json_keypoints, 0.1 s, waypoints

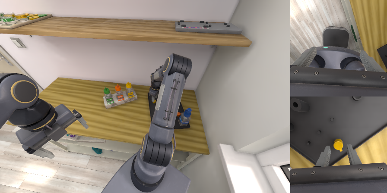R 304 -595 56, 0 0 -100, -6 100 0, 41. L 308 -25 369, 0 0 -100, 0 -100 0, 110. Base. Head -54 47. Camera 18 -66 730, 40 -55 -74, -81 -59 0
{"right": {"points": [304.2, -594.3, 176.1, 306.1, -624.7, 56.2, 302.2, -564.4, 56.0]}, "left": {"points": [308.0, -25.2, 488.7, 307.8, -90.0, 368.6, 307.8, 40.0, 368.8]}, "base": [0.0, 0.0, 0.000], "head": [-0.941, 0.827]}

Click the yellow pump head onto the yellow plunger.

{"right": {"points": [304.8, -595.5, 154.9, 306.9, -625.7, 34.9, 303.0, -565.3, 34.9]}, "left": {"points": [307.6, -25.3, 488.7, 307.5, -90.2, 368.7, 307.5, 39.8, 368.8]}, "base": [-0.1, -0.2, 0.001], "head": [-0.939, 0.827]}
